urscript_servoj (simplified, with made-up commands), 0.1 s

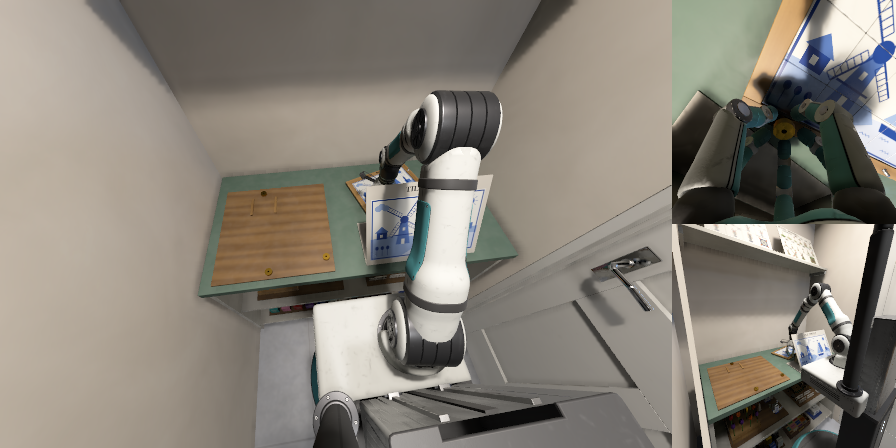R joints 10 35 106 0 39 88, 575 -86 38, 0 0 -100, -12 -99 0, 35, tips 0 -26 147, 25 -8 147, 15 21 146, -15 21 147, -24 -8 146. Torso joints 644. Base. Head -8 56. Camera 13 177 778, 55 -8 -83, -13 -99 0
servoj([0.1660, 0.6090, 1.8448, -0.0017, 0.6855, 1.5298])
rq_move(198)
set_thumb([0.000, -0.026, 0.147])
set_index([0.025, -0.008, 0.147])
set_middle([0.015, 0.021, 0.146])
set_ring([-0.015, 0.021, 0.147])
set_little([-0.024, -0.008, 0.146])
set_torso([0.644])
set_base([0.000, 0.000, 0.0000])
set_head([-0.1347, 0.9767])

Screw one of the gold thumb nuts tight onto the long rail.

servoj([0.1687, 0.6102, 1.8420, 0.0058, 0.6893, 1.0768])
rq_move(197)
set_index([0.024, -0.008, 0.147])
set_ring([-0.015, 0.022, 0.147])
set_base([0.000, 0.000, 0.0003])
set_head([-0.1363, 0.9767])
